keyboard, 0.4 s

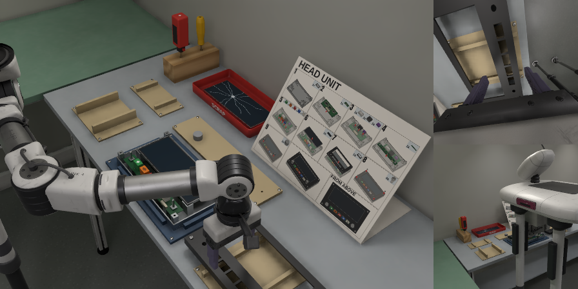R 36 851 642, -1 100 0, -82 0 -58, 78. Base. Camera 1804, 1 65 76, 100 -1 0

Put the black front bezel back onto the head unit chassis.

> d4 f3 s11
